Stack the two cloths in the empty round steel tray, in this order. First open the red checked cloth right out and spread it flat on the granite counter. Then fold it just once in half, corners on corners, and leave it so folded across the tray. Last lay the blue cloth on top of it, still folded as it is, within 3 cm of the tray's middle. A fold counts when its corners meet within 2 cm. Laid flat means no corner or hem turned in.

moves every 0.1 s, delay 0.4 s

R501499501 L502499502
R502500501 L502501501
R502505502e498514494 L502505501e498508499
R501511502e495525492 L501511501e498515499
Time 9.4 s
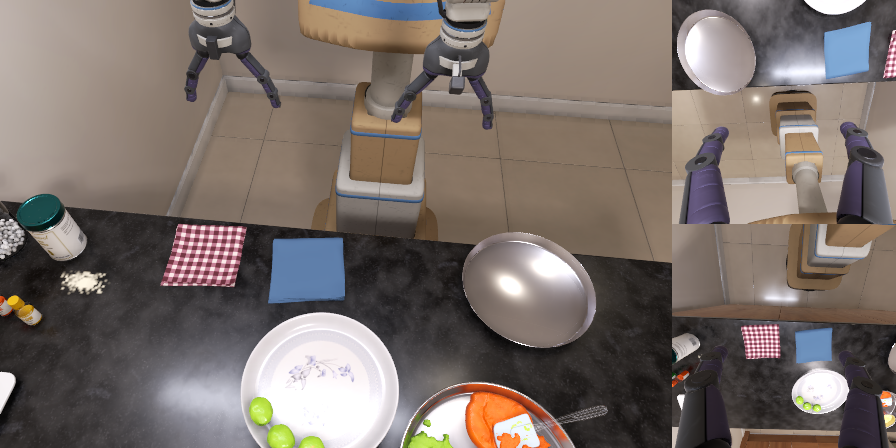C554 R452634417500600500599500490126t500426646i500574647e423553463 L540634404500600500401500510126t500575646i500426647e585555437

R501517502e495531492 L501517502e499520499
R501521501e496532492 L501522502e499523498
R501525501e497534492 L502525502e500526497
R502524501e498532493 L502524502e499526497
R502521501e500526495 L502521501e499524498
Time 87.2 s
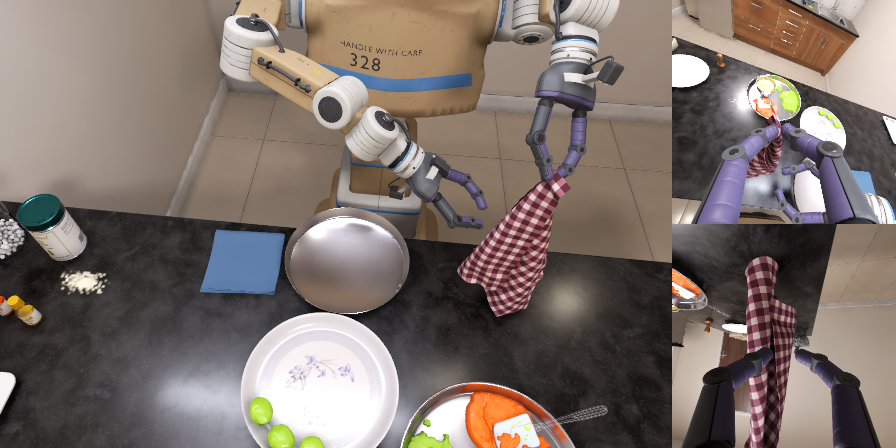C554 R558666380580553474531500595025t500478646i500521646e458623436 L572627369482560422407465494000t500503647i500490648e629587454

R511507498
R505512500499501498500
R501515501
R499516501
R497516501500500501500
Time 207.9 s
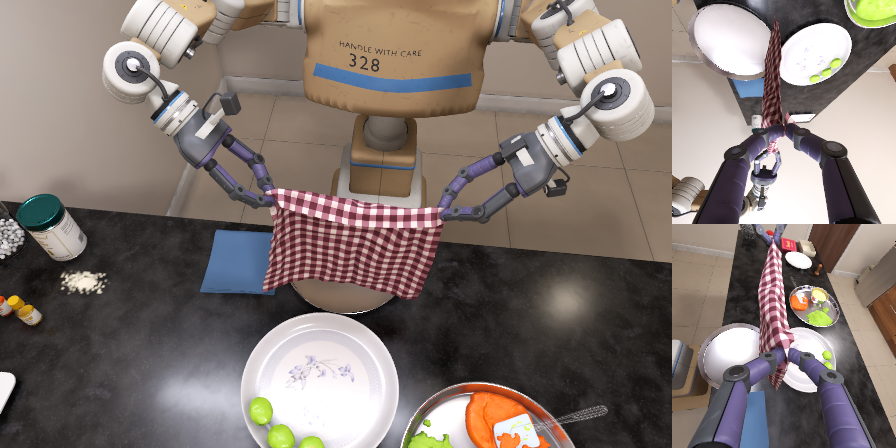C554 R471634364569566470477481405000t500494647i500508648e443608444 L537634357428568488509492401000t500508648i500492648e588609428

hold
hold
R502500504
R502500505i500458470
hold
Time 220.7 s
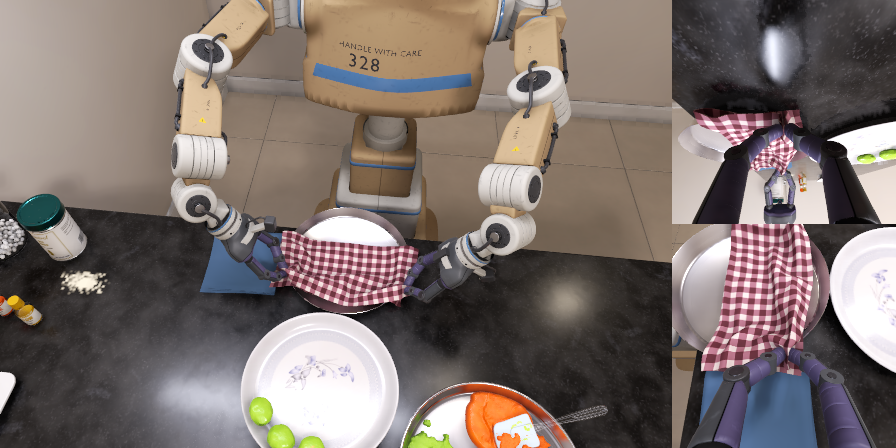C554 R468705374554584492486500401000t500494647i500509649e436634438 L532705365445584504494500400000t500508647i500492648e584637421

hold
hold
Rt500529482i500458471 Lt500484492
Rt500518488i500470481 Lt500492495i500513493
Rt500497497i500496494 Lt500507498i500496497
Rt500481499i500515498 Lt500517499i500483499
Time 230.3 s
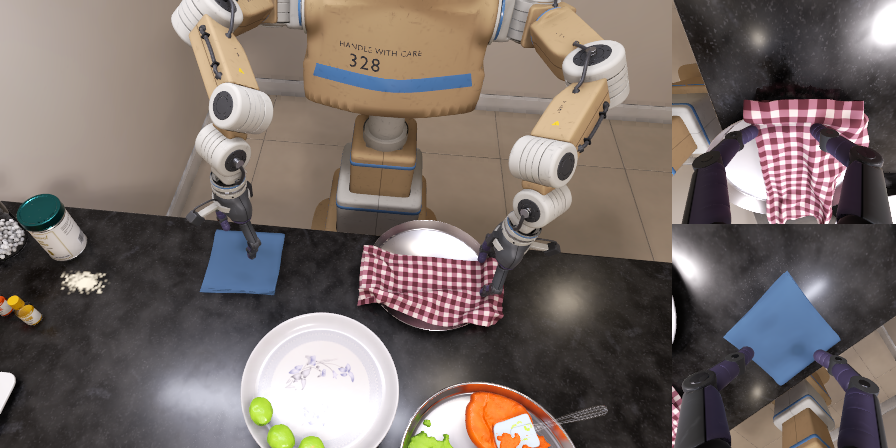C554 R448697385495600496433500574069t500457646i500543647e441613442 L569707374486599502490500401060t500539646i500462647e603625422

R501504503 L483476513500491507500
L486482511501492506500
R500500502 L492490507501495504500
hold
hold
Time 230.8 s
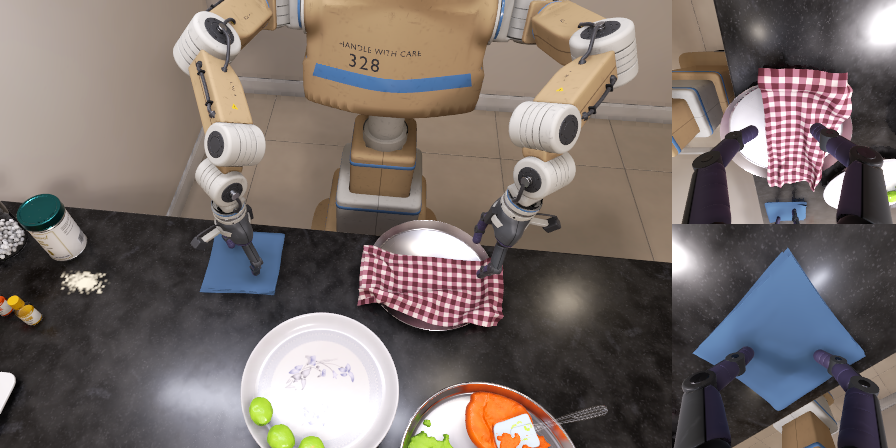C554 R447711385499600499433500574069t500457646i500543647e440624439 L563692377482598500496499400060t500539646i500462647e604616425

hold
hold
hold
L494499505500498501500t500490500i500510500
R501500501500501500500 L488498507500496501500t500493500i500510499
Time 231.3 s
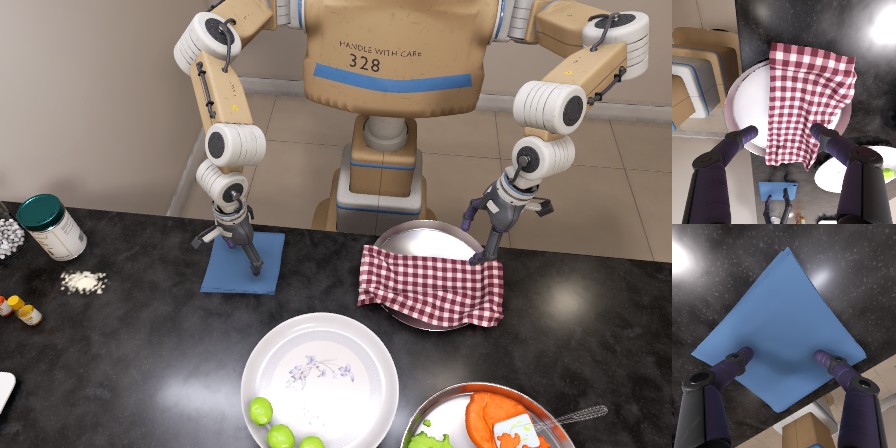C554 R447712385499600499433500574070t500456646i500543646e440624439 L559687379476597499504500400060t500539646i500462647e607614426

R504501501500506500500 L483496510500494501500t500497500i500504500
R508500501500512500500 L479495512500493502500t500497500i500504500
R513500501500518499500 L477496512500493502500t500487497i500518495
R518501501500522499500 L476496512500492502500t500497500i500502500
R518500501500524500500 L477496511500492503500t500494499i500509498
R519500500500525500500i500499501 L477496512499493503500t500505502i500493503
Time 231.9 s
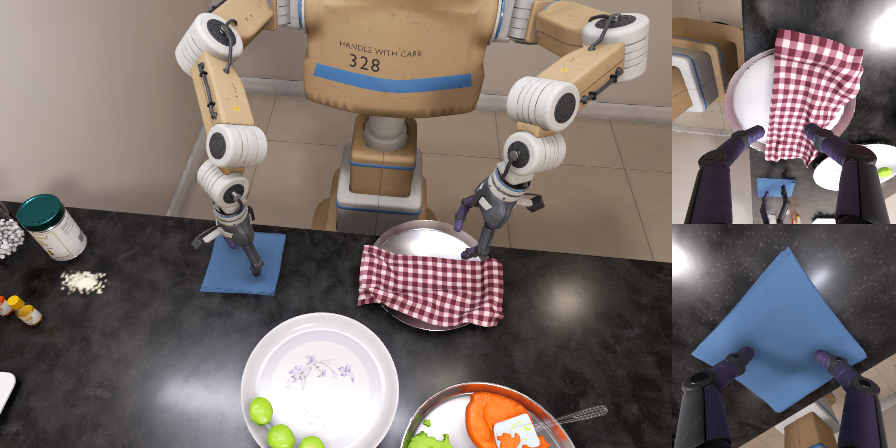C554 R448712385499600499436500576070t500457646i500544646e440625438 L555687381475597498509500400045t500532646i500470646e607615425

R519501500500525499500 L477497511499493502500t500503501
R519500501500525499500t500499500 L476498511500492502500t500504501i500494501
R518501501500524499500 L476500510500493502500i500497500
R518501501500524499500 L476501509499493503500
R519501501500524499500e516503498 L477501509499493503500
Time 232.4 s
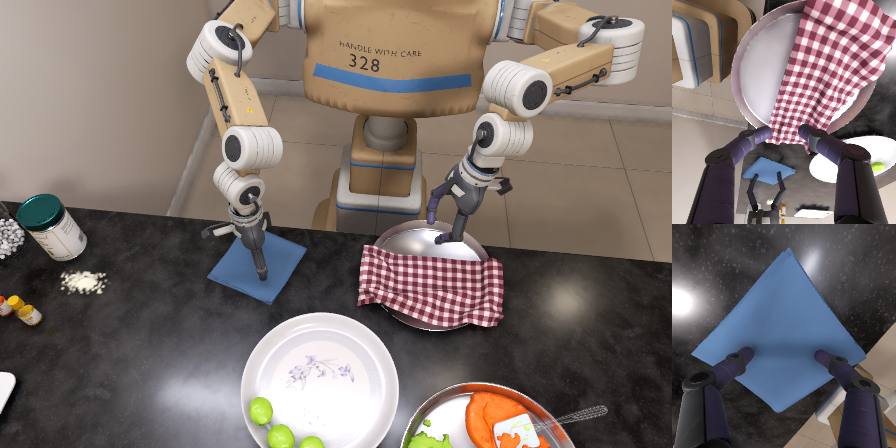C554 R456712384499600500469500595070t500457646i500544646e445627437 L542685386471596493523500403029t500525645i500478645e605615425

R519501500499525500500e514501498 L477502510499493502500
R519501500499525500500e514502498 L476502510499493502500
R519501501499524499500e514505499 L477503509499493503500
R519501500499524499500e514506498 L480502507499494503500
R519501500499525499500e515504500 L485501506499496502500
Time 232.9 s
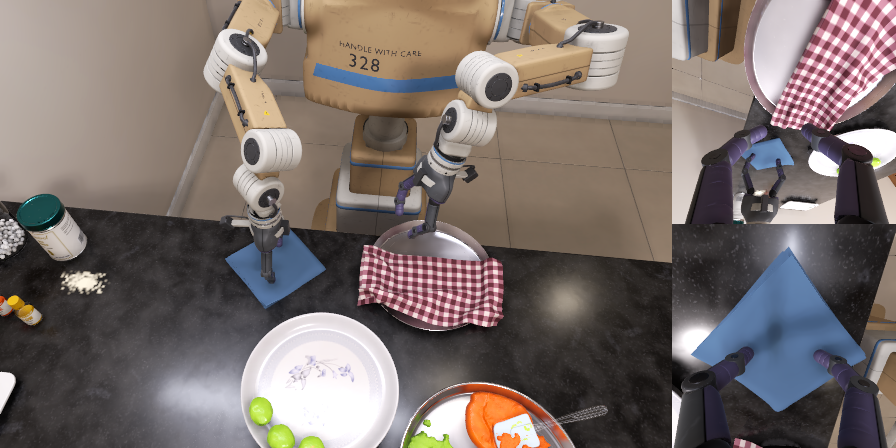C554 R465712384501600501513499599070t500456646i500543647e452629435 L529686390469594488536500407039t500528646i500472647e598617424

R519501501499525500500e515504499 L492500504
R519501501499524500500i500501500e515504499
R516501501499521500500t500501500e514504500 L501499501500499500500
R512501501499516500500
R508501501499509500500
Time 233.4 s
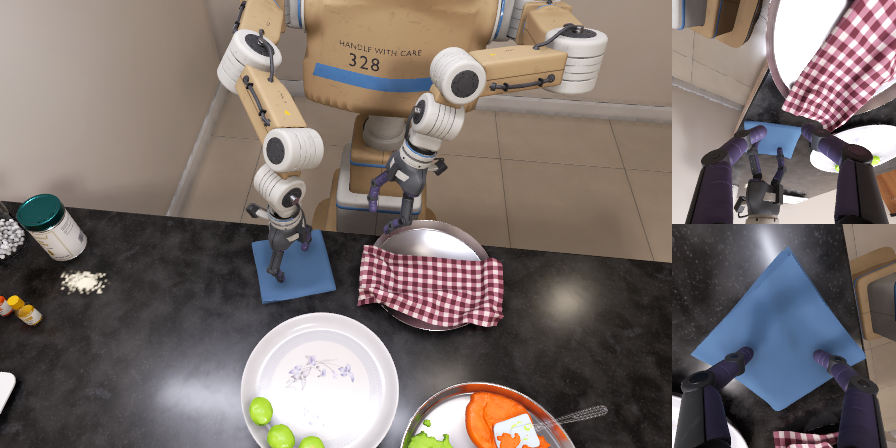C554 R474712383502600499555500583070t500456646i500542647e458630435 L517687394467593483546500411039t500528646i500472647e591619424

Ri500502501
R501501502500501500500
Rt500501500i500502501
Ri500502500
R501501503
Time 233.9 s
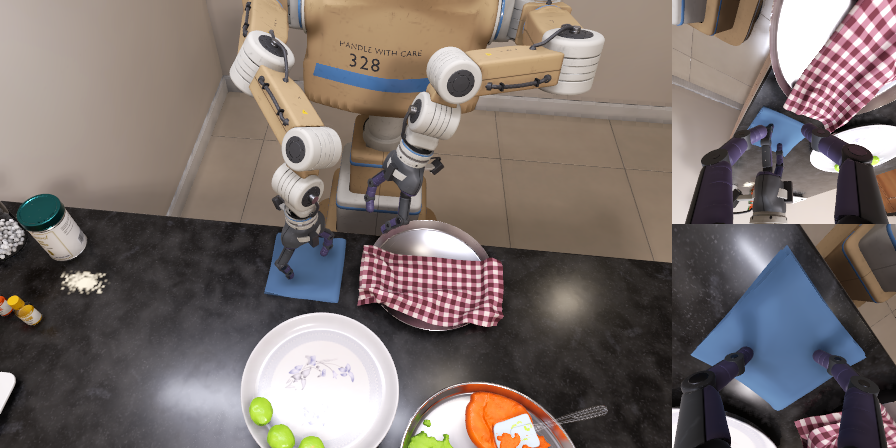C554 R481712382502600498578500562069t500456646i500542646e463630435 L517688394467593483547500412039t500528646i500472647e590619424

hold
Ri500502501
L500498500
hold
hold
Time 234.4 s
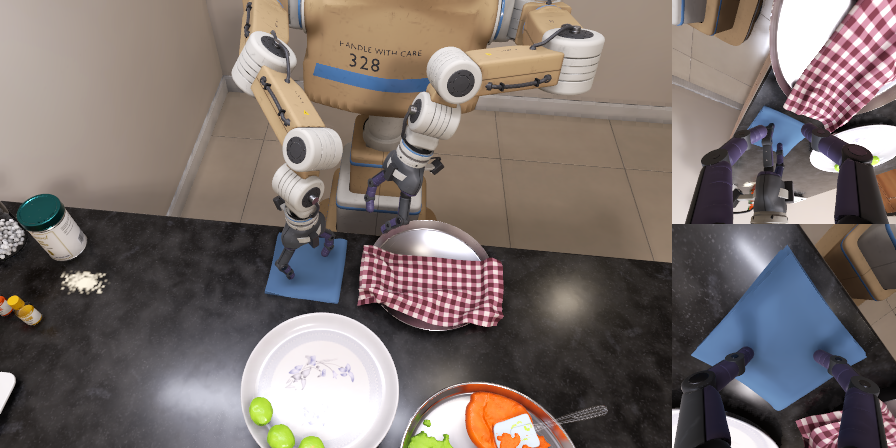C554 R481712382502600498579500561069t500456646i500543646e464631435 L517688394467593483547500412039t500528646i500472647e590619424

hold
R501495503i500503500 L496501502
R500489504499500500500 L491504502499499501500
R497481507498500499500i500501500e486483503 L487506502
R492475511497499499500i500499500e471474506 L485507502499499502500
R487477518494499496500i500498500e449474511 L482508502499498502500
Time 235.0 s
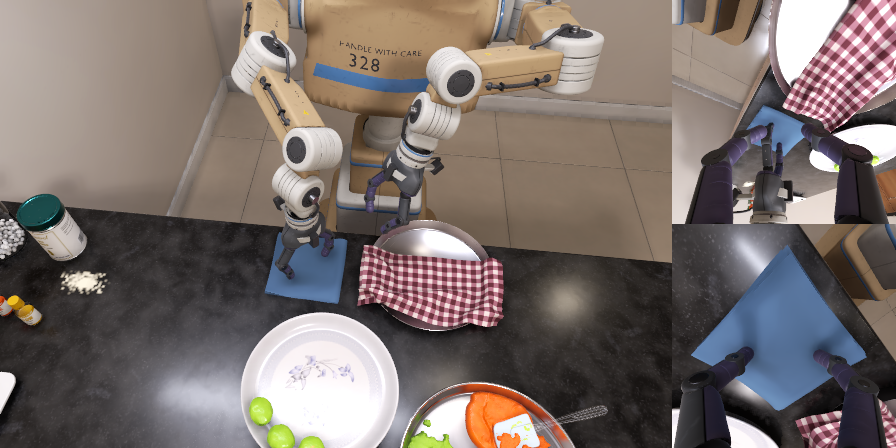C554 R481712382502600498579500561069t500456646i500543647e464631435 L517687394467593483547500412039t500528646i500472647e590619424

R483482523491500493500 L482508502499498502500
R480487525489500490500 L482507502498498501500
R480489525488500489500 L483508502498498502500
R483491522489500490500 L483508502499498502500
R488492518491500492500 L484508501499498502500
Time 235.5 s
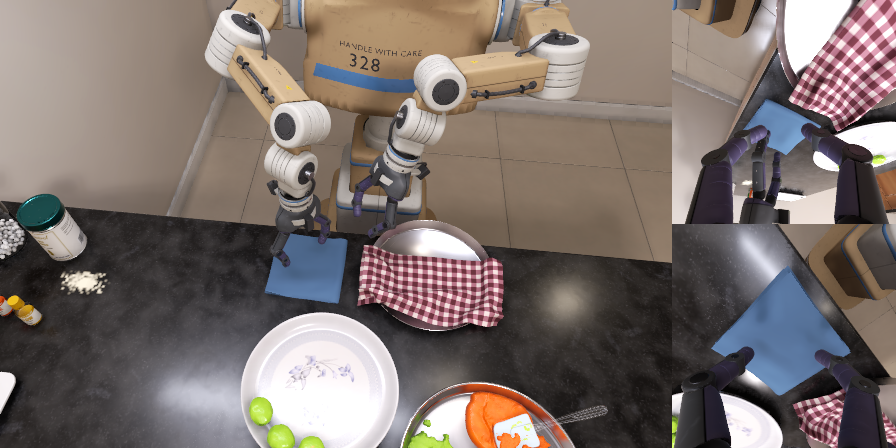C554 R479703386504600493578501562070t500457646i500544647e449620438 L510691394466592481549500413039t500528646i500472647e584622424

R495496510 L488506501
L491505501499499502500
L496502501
hold
L501498502500500500500
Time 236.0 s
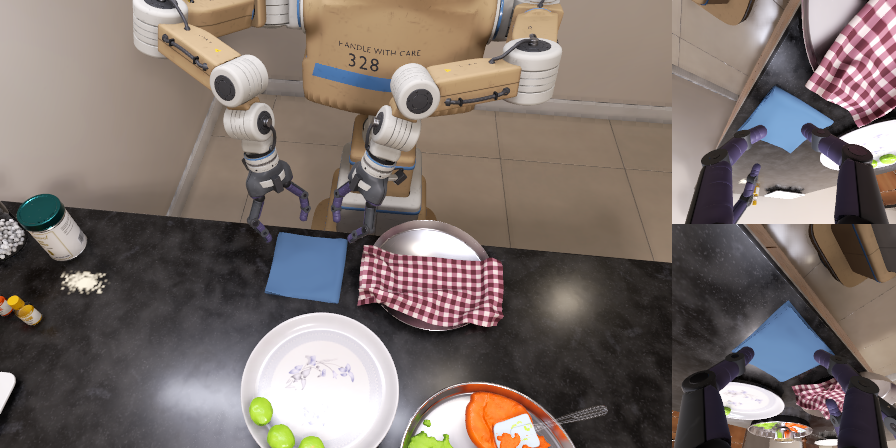C554 R469698396521594473579501561070t500457646i500543647e416621451 L500696394464591478552500415039t500528646i500472647e576626425

hold
hold
R501498501
hold
R502498501
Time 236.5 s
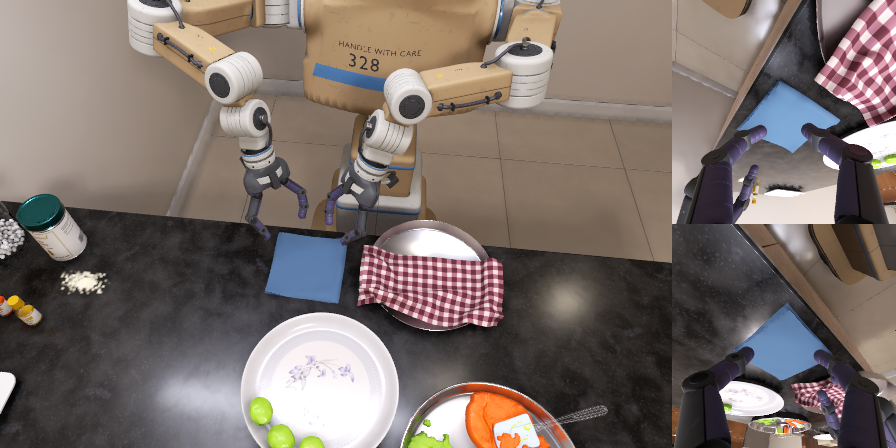C554 R469698397522594472579500562070t500457646i500543647e415621452 L497698393463590477553500415039t500528646i500472647e574627425

R502498500 L502499501
hold
hold
L502498501
hold
R502500501t500512500i500488500 L501500501
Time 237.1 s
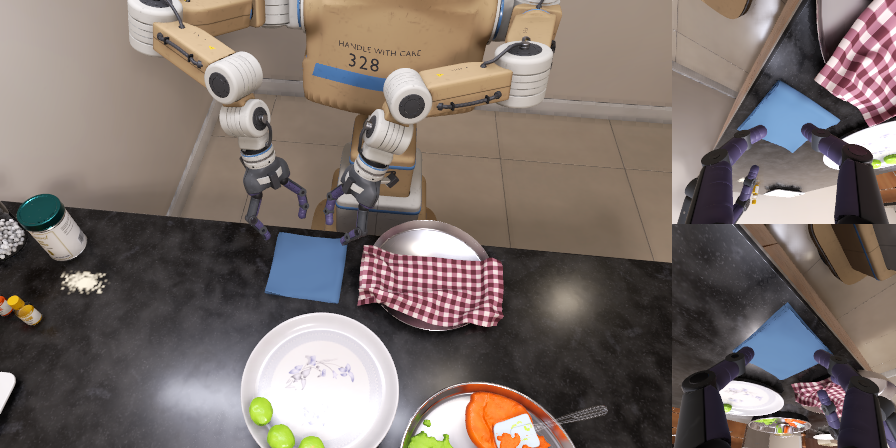C554 R469697396522594472579500562070t500457646i500543647e415621452 L497698393463590477553500415039t500528646i500472647e574627425

R503502501 L500503501
R503506500499499500500t500512500i500488500 L500506501499500501500
R504508499t500504499i500494499 L499508500
R504509499t500512497i500482495 L499510500
R505509499t500504500i500494499 L499510500499500501500
R505510499t500510498i500486497 L498510500
R504509499499500499500t500495502i500507503 L499509500
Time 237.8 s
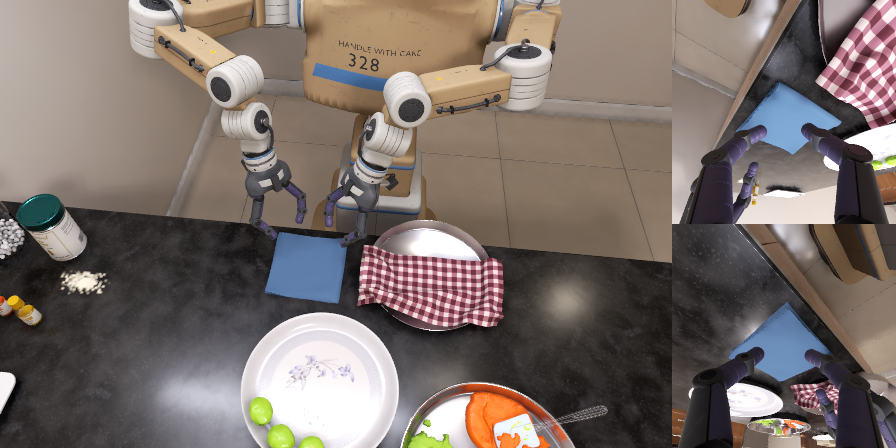C554 R470700396522593472578500562045t500470646i500531647e416622452 L497700393463590476553500415039t500528646i500472647e574628425

R503510500i500508502 L499510501500500501500
R503510500i500509502 L499510501
R503510500 L500510501499500501500
R502509501 L502509501
R501508501 L502509501
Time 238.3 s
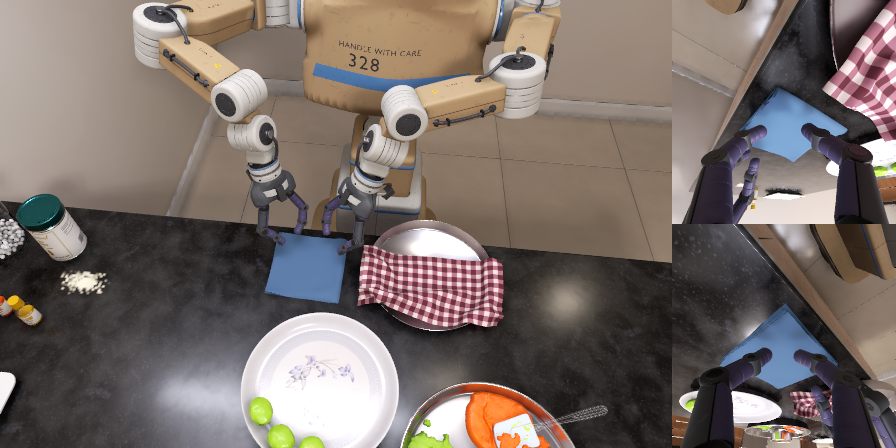C554 R471705395523593472578500562029t500476645i500522646e417625450 L495706392462589476553500415039t500528646i500472647e573632425

R501507501 L501507501
R501504501 L501504502
hold
hold
hold
